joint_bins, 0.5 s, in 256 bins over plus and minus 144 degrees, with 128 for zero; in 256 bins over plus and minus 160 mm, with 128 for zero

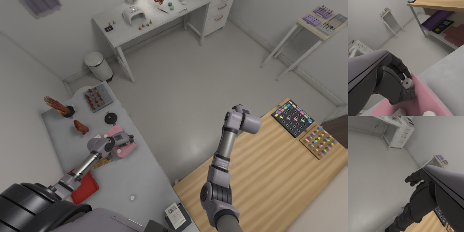R joints 20 -12 81 -12 -64 2, 597 -184 315, 0 0 -100, 100 0 0, 96, tips 15 -12 123, 26 105 124, 5 106 125, -16 106 122, -40 102 103. L joints -31 28 96 56 -36 -50, 250 369 132, 0 1 -100, -84 55 0, 32, tips 15 -23 125, 23 -70 125, 5 -70 125, -11 -40 66, -27 -38 60. Torso joints 745. Base. Camera 212 21 1052, 34 14 -93, 38 -93 0

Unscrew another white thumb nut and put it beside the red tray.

128 128 128 128 128 128 255 128 128 128 128 128 128 128 128 128 128 128 128 128 128 128 143 128 117 134 91 81 85 128 128 128 128 128 128 128 128 128 128 128 128 128 128 128 128 128 128 128
